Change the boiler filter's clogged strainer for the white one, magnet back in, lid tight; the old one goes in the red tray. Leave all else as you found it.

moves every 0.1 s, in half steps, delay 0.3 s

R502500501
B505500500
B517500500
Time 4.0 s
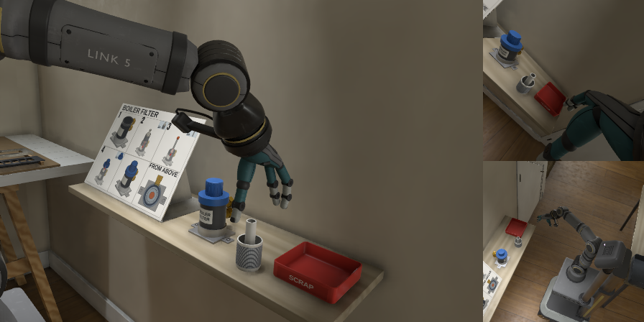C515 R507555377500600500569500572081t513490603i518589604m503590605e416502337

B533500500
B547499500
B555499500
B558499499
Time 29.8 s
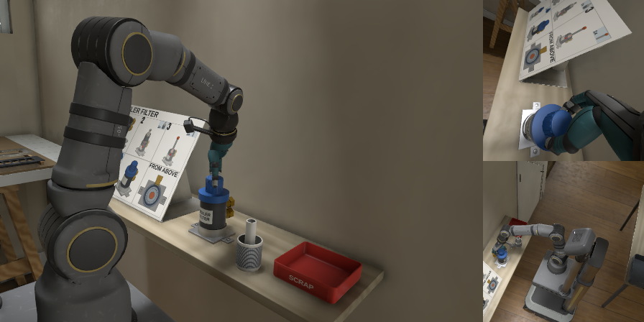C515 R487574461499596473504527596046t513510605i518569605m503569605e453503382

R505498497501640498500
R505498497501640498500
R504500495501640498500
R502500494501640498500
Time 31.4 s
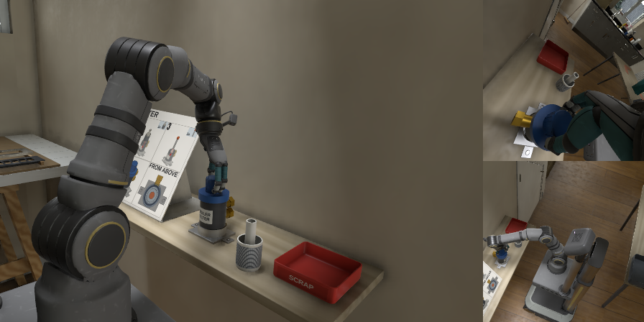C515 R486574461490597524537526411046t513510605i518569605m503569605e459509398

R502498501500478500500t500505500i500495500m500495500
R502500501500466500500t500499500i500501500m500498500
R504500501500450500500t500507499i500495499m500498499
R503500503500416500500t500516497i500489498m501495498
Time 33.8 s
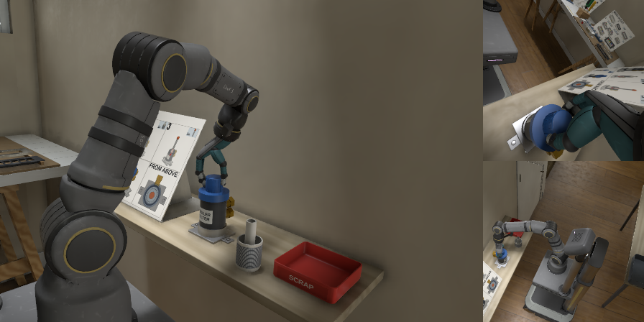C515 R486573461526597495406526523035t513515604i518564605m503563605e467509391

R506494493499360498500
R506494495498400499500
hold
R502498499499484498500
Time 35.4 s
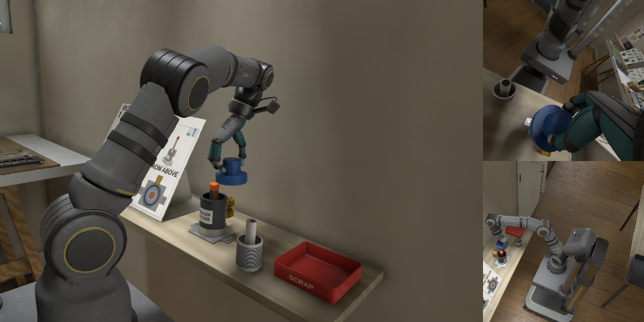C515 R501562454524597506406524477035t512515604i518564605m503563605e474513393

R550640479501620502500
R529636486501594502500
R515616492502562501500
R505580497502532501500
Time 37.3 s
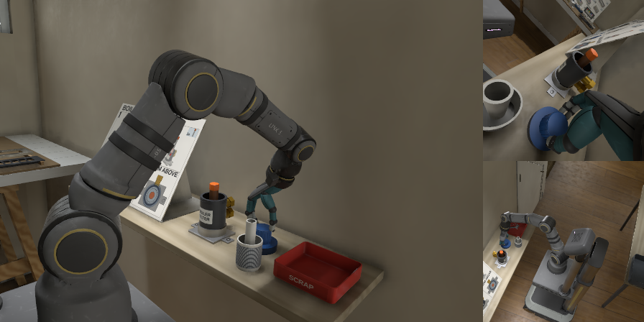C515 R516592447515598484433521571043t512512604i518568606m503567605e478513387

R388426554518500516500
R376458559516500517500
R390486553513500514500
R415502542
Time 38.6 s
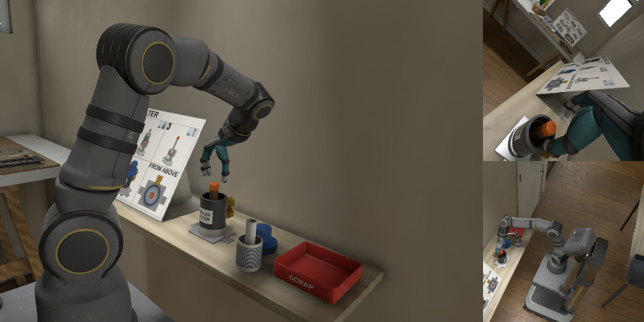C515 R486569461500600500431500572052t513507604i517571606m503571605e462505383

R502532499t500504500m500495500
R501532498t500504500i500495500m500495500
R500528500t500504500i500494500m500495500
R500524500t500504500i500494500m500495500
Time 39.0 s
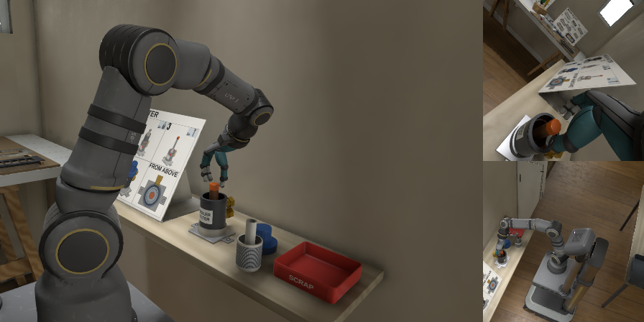C515 R486573461500600500431500572040t513513604i517567606m503565605e463505383

R502518501t500504500i500494500m500495500
R502512501t500504500i500493500m500495500
Rt500504500i500493500m500495500
Rt499504500i500493500m500495500
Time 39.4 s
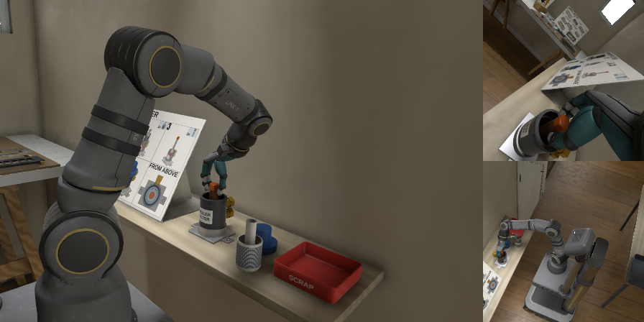C515 R486578461500600500431500572029t513518604i517560606m504558605e464506384

Rt499504500i500498499m500495500
R502500499t500499500m500495500
Rm500497500
Rt501508498i500492498m500498499
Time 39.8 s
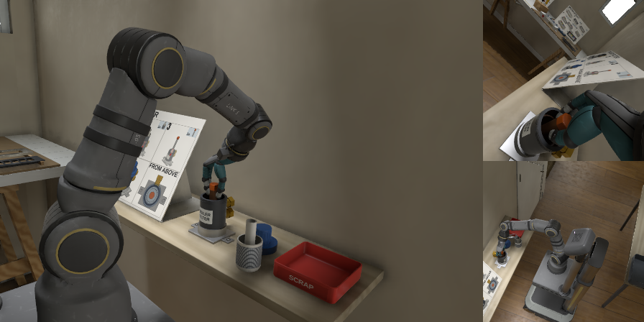C515 R486580461500600500431500572018t513522605i517553606m504552605e465506384

Rt501516496i500489497m500498498
Rt501516496i500489497m500497498
hold
Rm500496498
Ri499489496
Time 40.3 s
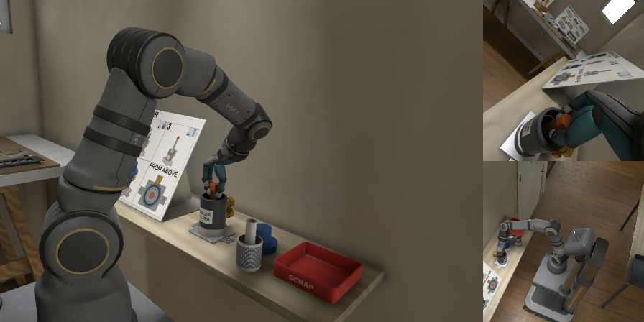C515 R486580461500600500431500572015t513523604i518551605m503550605e465506384

R500494500t501515496
R500474500i499488496
R500446500t501516495
R501420498m501496498
R502404499m501495498
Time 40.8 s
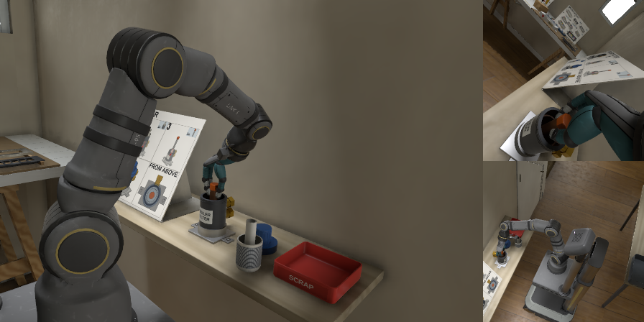C515 R486580461500600500431500573014t513523605i518551605m503549605e465506384

R506398495t502518494i498487495
R516400488500504500500t502519494i498486495
R551424461500512500500
R591454431500524500500
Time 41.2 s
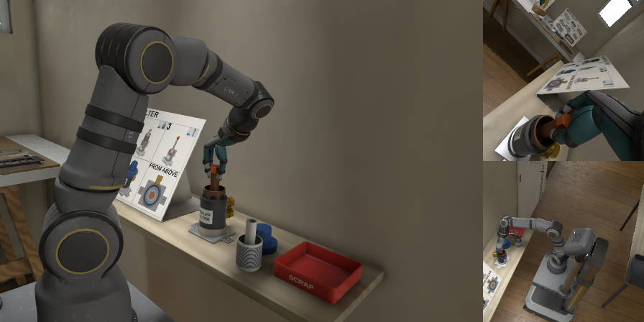C515 R486566461500600500431500573014t512524604i519551606m504550605e461505383

R623480407500534500500
R632492399500542500500
R634498398499546502500
R634500398500548500500
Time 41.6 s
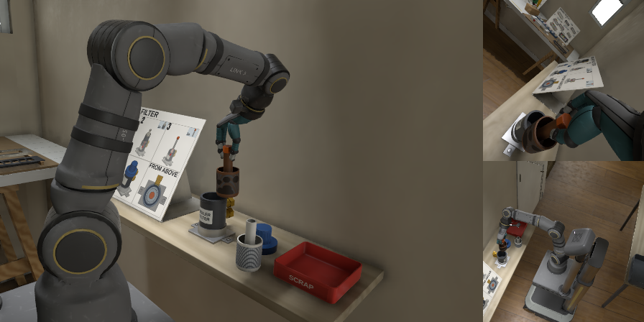C515 R499554452501600500440500580014t512523604i518551606m504550605e460504380

R634508398500550500500
R630516399498548499500
R622540405498546499500
R610562416498540499500
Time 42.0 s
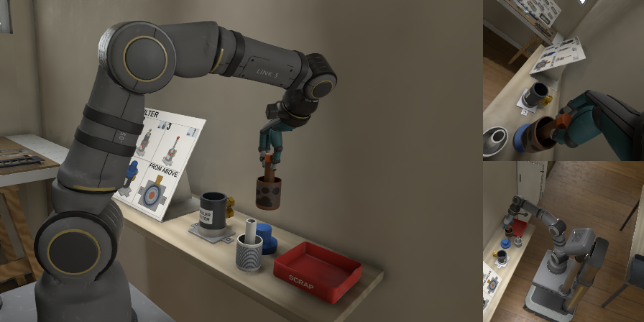C515 R519554436500600500461500592014t512524604i518551606m504550605e463504377

R578576440500530500500
R548574464500520500500
R519552485
R506526495499504498500t504519493m500494497
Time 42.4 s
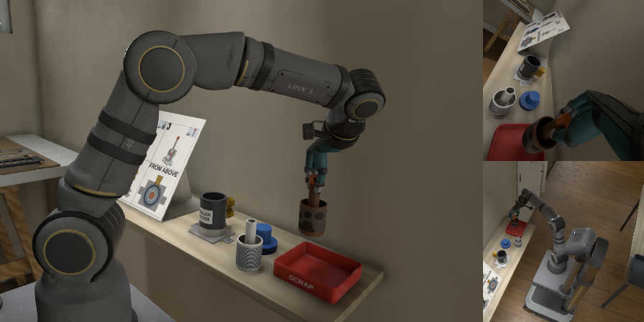C515 R540561420500600500487500599014t512524604i518551606m504550605e471507375

hold
hold
hold
hold
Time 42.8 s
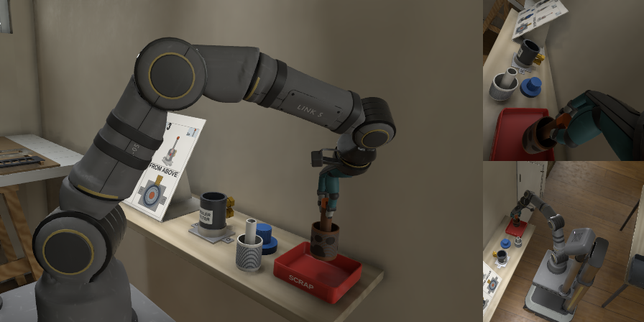C515 R544570417500600500493500600014t513524604i518551606m504550605e474509374

hold
Rt501518494
R499498502
hold
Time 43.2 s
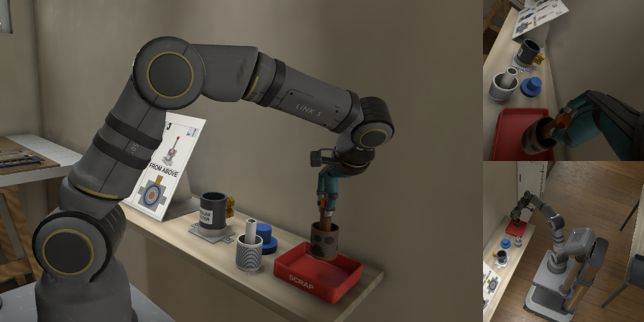C515 R544570417500600500493500600014t514524604i518551606m503549605e474509374

hold
R510516495504502507500
R519536491509502513500
R519556491509502513500
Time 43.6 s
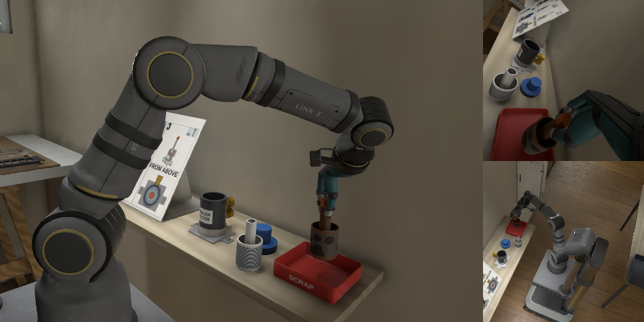C515 R544570418500600500493501600014t513524604i517551606m503549605e474509374

R512562495
R502552499
R500536500
R500518500
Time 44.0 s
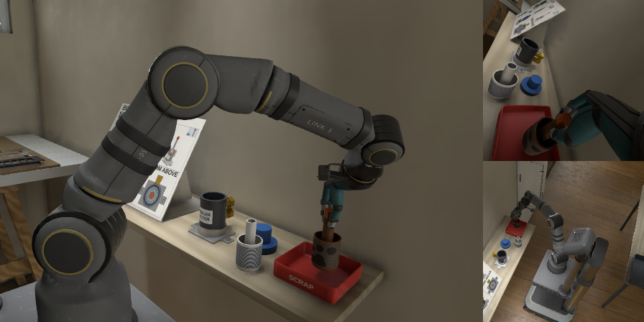C515 R546578417494600504494496600014t513524604i517551606m503549605e480512374

R500506500
hold
hold
Rt500509498i500492498m500497499
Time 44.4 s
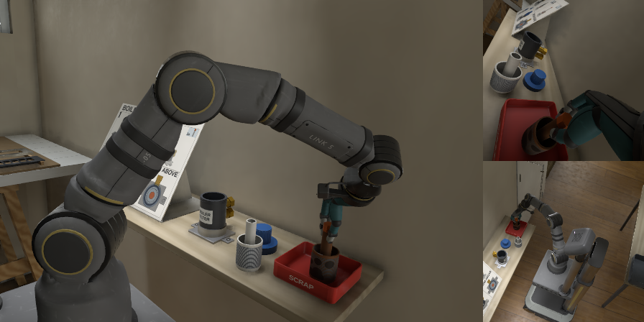C515 R546583417494600504494496600014t513524604i517551606m503549605e481513374

Rt501500500i500499500m500499500
R500498500t500499500i500501500m500501500
R500494500t500499500i499502500m500502500
R500472500t500499500i500502500m500503500
R496450501500496500500t500498500i500502500m500503500
R468436509498484499500t500492500i500510499m500510500
R434436518499468498500t500487500i500515499m500515500
R394456527497446495500t500487500i500515499m500515500
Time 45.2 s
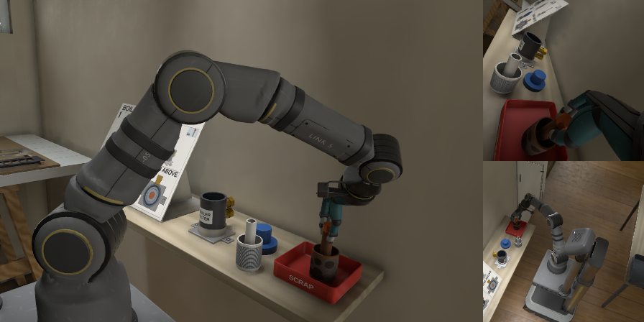C515 R546581416494600504494496600019t513521604i517554606m503552605e481512374

R369476532498430493500t500493500i500508500
R358496535498420493500t500498500i500503500
R361506534500422494500
R388518527499438496500
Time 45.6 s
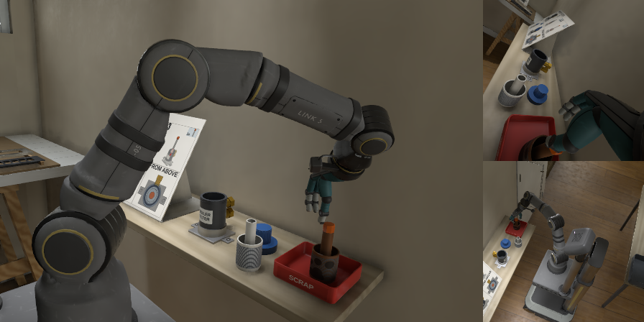C515 R534571419496600502473497596048t513508605i518569606m503568605e471507374

R417526519499458498500
R455522510500478500500
R480512504500490500500
hold
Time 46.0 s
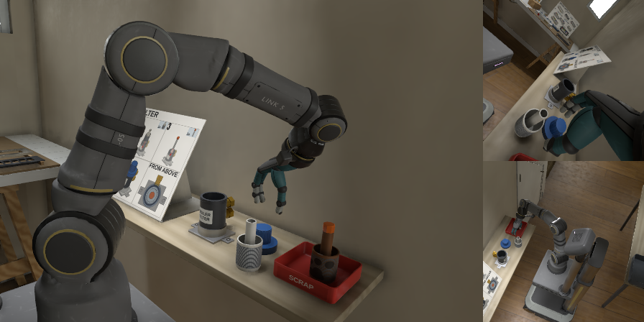C515 R514571424500600500439500579050t513508605i518571606m503570605e463504375

hold
hold
R502508499t500503500i500498500m500497500
R502516499t500505500i500496500m500495500
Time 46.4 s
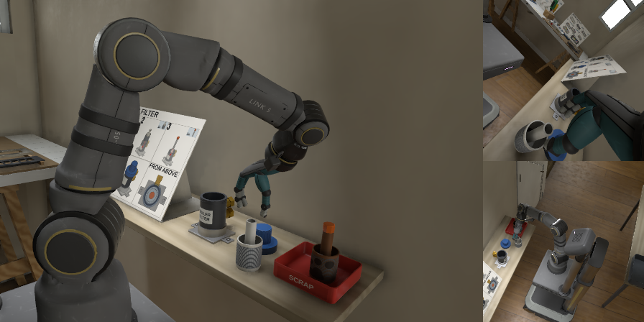C515 R508574425501600500431500573050t513508605i518571606m503570605e461504376

R502524499t500505500i500496500m500495500
R501526498t500505500i500495500m500495500
R501526498t500504500i500495500m500495500
R501524498t500504500i500494500m500495500
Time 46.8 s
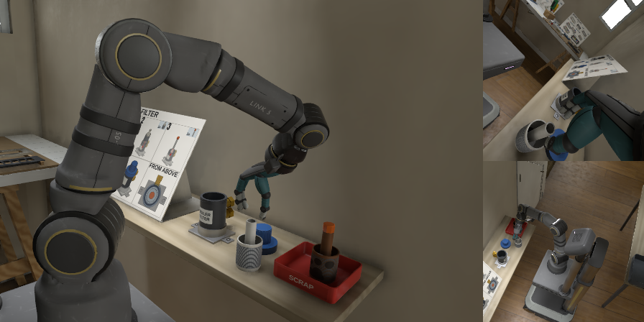C515 R508576425500600500431500573044t513511605i518568606m503567605e462504376

R502522501t500504500i500494500m500495500
R502520501t500504500i500494500m500495500
R500516500t499504500i500493500m500495500
R500510500t499505500i500493500m500495500
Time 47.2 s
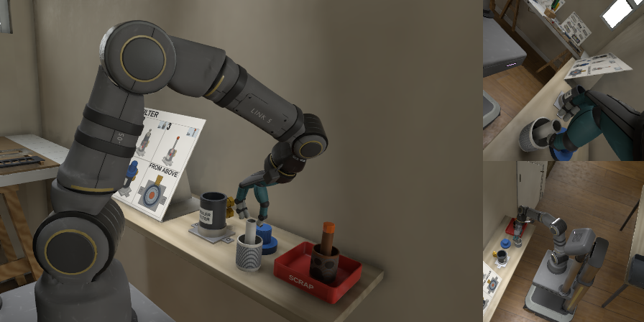C515 R508580425500600500431500573033t513516605i518562606m503561605e463504376

R500506500t500505500i500493500m500495500
R502502501t500505500i500493500m500495500
Rt500501500i500498499m500495500
Rm500495500
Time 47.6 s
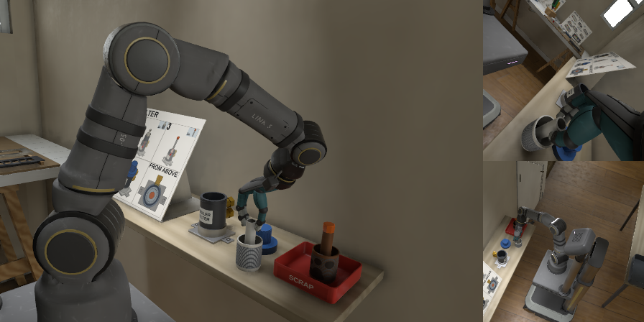C515 R508583425500600500431500573021t512521605i518554606m503555605e464505376

Rm500494500
Rt501507499i500495499m500499499
Rt501513497i500492498m500499498
Rt501514496i500491497m501499498
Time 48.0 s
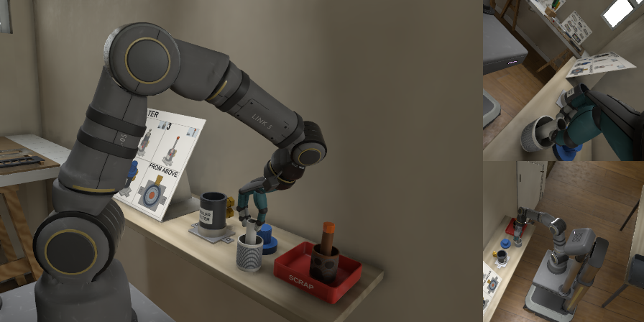C515 R508583425500600500431500573017t512521605i518552605m503549606e465505376

Ri499491497m501497498
hold
Ri499490497m500497499
R500494500t502513497
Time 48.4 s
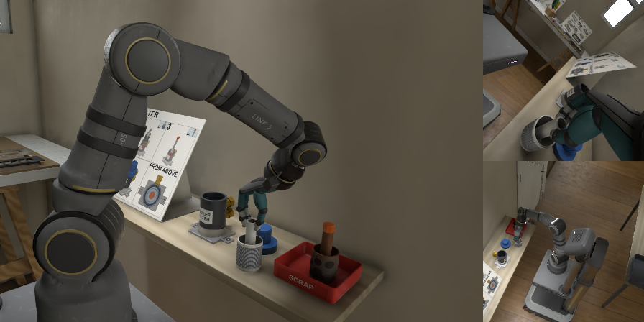C515 R508583425500600500431500573015t512523605i518551606m503550605e465505376

R500470500501500502500
R499438504503500503500
R494398515508500507500i499489496
R484372533513500512500t502514496m500496498
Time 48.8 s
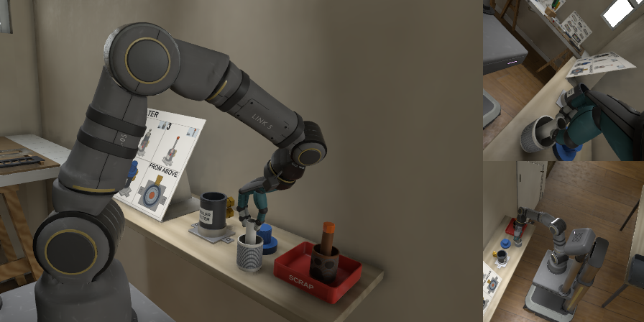C515 R508582425500600500431500573015t512523604i518551606m504549605e464505376

R467372563518500518500t502515496i499488496
R451390594519500520500t503516495
R435428621521500521500
R430462631520500518500
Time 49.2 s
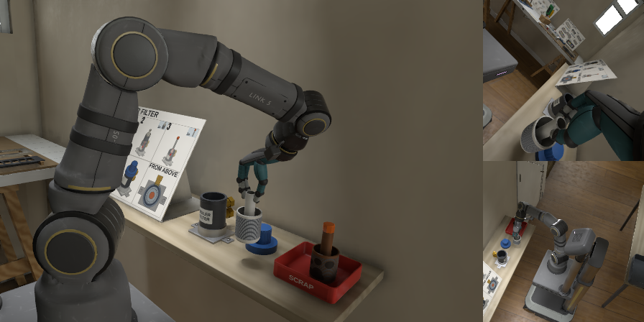C515 R506565429496600505431493573014t512523605i518551606m503549605e461504376

R437498613516498515500
R454518584511500512500i498487495
R475520549
R489512522
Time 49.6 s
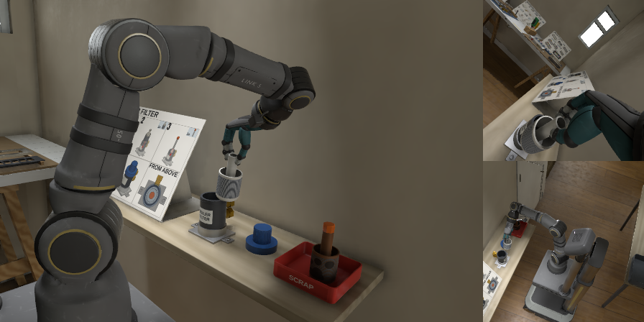C515 R494553451484597517433477570014t513524604i519552606m503549605e461504379

R498504506502500501500
hold
hold
hold
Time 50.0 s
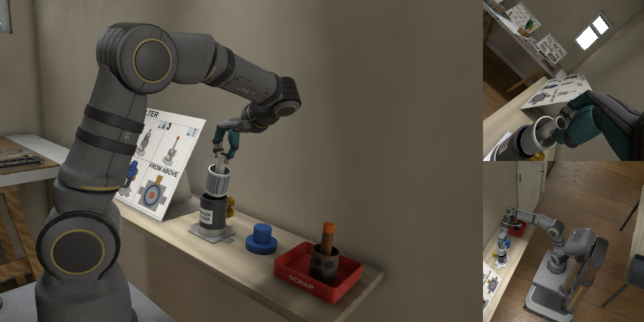C515 R490556457481596519434473570014t513524604i517551606m503549605e462505380

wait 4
R502502499501500502500
R502506499502498509500t501515496
R504512501502498513500e527508500
R504514501500498513500
R502512501
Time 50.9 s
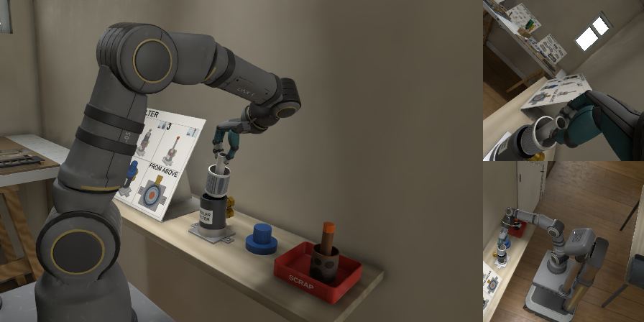C515 R490556457480596520434472570014t513523604i517551606m503549605e462505380

R503508497
R503506497
R506504495
R506502495499500498500
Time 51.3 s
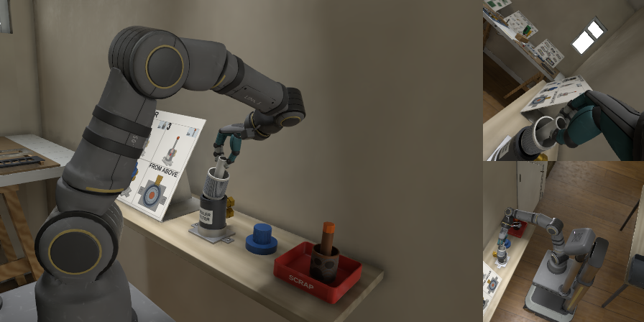C515 R491559457474595520435468569014t512523605i517551606m503549604e466506380

R502500499493500494500
R497502503490500491500
R493502508489500488500
R491504510489500488500
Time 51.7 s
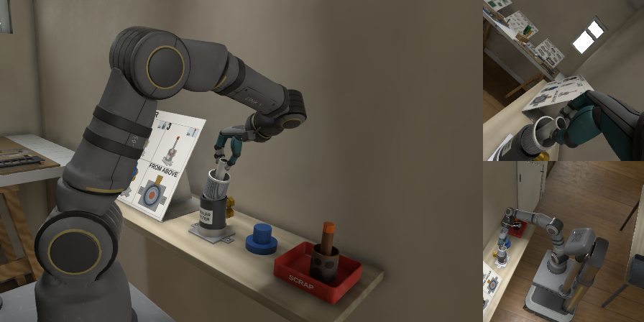C515 R491559456475595520435468569014t512523605i517551606m503549604e466506380

R491502510489500488500t502516495m500498499
R491504510488500490500
R491504510490500491500
R490504512490500491500
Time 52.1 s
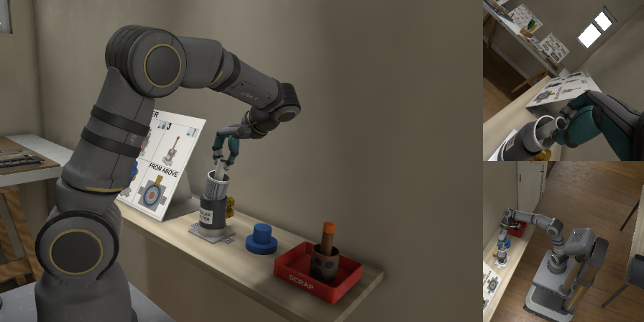C515 R490560458482598512433478571014t512523605i517551606m503549604e465505381

R490502512490500491500
R490502512490500491500
R491502510492500491500
R493502508494500492500
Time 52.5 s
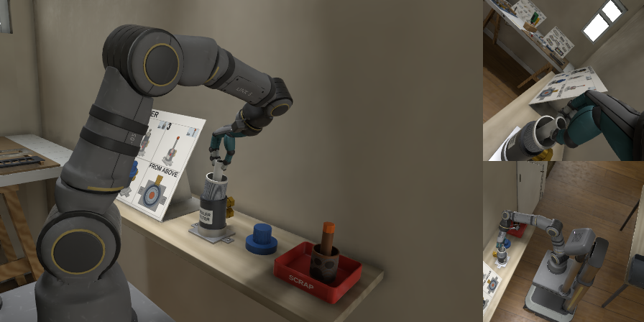C515 R489561459487599507432486572014t512523604i517551606m503549604e464505382

hold
hold
hold
R500520500498500499500
